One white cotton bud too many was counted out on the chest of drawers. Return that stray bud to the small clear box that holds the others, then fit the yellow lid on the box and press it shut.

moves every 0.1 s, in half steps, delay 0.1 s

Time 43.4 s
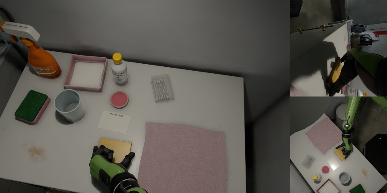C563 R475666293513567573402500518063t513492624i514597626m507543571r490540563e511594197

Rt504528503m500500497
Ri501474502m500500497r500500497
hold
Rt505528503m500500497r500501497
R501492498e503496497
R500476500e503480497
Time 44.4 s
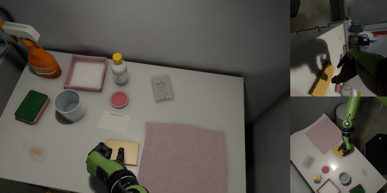C563 R475657293513567573402500518021t516521627i516569627m507544563r490542556e510586197

R500500500t499475498i499523499m500500502r500500502e501498498
Rt499478498i498518492m499499511r500498510e500520500
hold
Ri500501492
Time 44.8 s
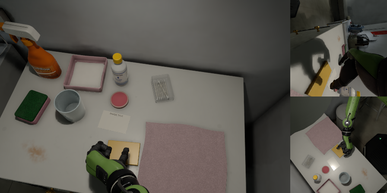C563 R475656293513568573402500518045t515503626i515584622m506543570r490541562e511583197

Rt500501499i500497492m500500502
Rt500503498i500496493
Rt500504496i501496493
Rt500505492i501496495
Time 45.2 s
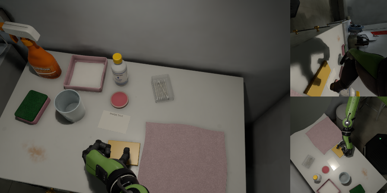C563 R475656293513567573402500518043t515504624i515580612m506543574r490541566e510583197

Rt500504492i501496497
Rt500505492i501496499
Rt500505492i501495500
Rt500505493i500495500
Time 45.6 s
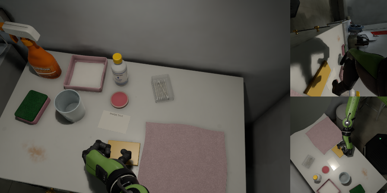C563 R475656293513567573402500518033t515511614i517575608m506543574r490541566e510583197

Rt500504495i500495500
Rt501504497i501495500
Rt501504498i501495500
Rt501503499i501495500
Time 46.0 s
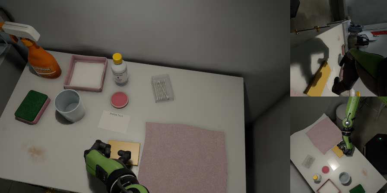C563 R475656293513567573402500518024t516517607i517569608m506543574r490541566e510583197

Rt501505500i500495500
Ri500495500
Rt500504500i500495500
Rt500505500i500495500
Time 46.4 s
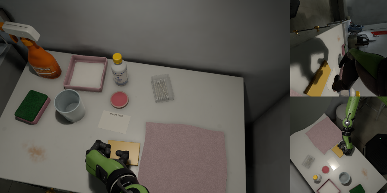C563 R475656293513567573402500518016t517522607i518563608m506543574r490541566e510583197

Rt501505500i501495500
Rt501505500i501495500
Rt501505500i501495500
Rt500505500i500495500
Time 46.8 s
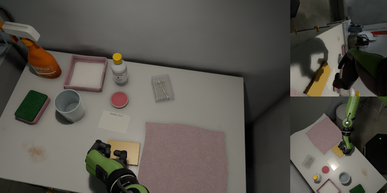C563 R475656293513567573402500518007t518528607i519557608m506543574r490541566e510583197

Rt500505499i500495499
Rt500505499
Rt500504500
Rt500503500i500499500
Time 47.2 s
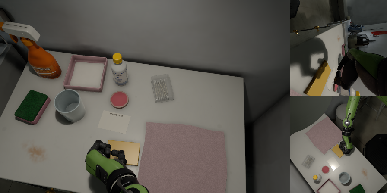C563 R475656293513567573402500518000t518534606i519552608m506543574r490541566e510583197

Rt500499505i499505507
Rt500488513i496521517
Rt501466517i495541516
Rt497461512i497542507
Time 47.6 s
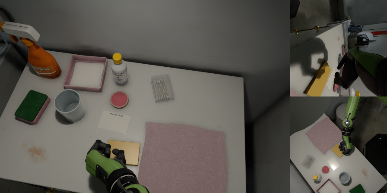C563 R475656293513567573402500518012t518528616i516567622m506543574r490541566e510583197

Rt499468503i500527499
Rt498484498
Rt499492498i501506499
hold
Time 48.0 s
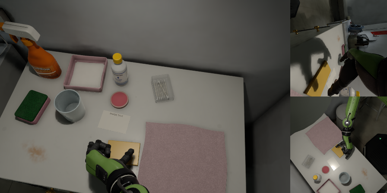C563 R475656293513567573402500518068t516490624i515602624m506543574r490541566e510583197

hold
hold
R509490502489496504500
R520480504479492506500
R524474502476490507500
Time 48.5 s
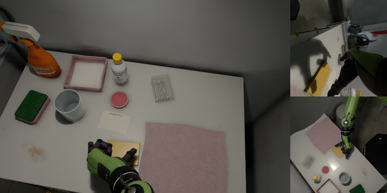C563 R476654293510571569401499516072t515487623i515606624m506543574r490541566e510581198

R523472501475492505500
R520474498479494503500
R513478497485496503500
R507484498489498501500
